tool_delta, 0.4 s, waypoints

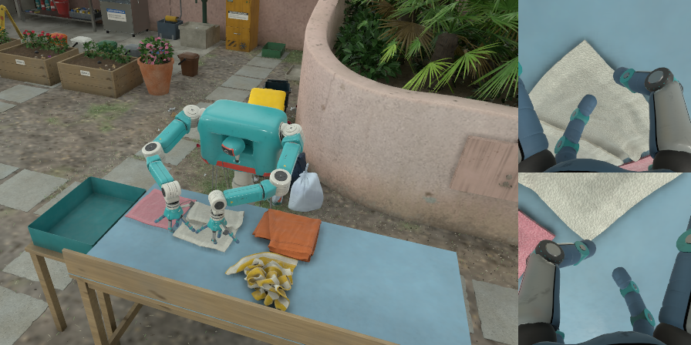R -324 1222 1400, 1 100 1, -28 1 -96, 27, tips 0 -20 123, 93 0 111, 0 20 123, -95 0 110. L -125 1221 1335, -1 100 0, -27 0 -96, 28, tips 0 20 123, 96 0 109, 0 -21 124, -96 0 108. Base. Camera 2095, 3 54 84, 100 -5 0

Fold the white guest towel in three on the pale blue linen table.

R486487537507501509501t500500500i503500497m500500500r498500498 L523492538507500507499i499500500m500500500r501500501 B500500500
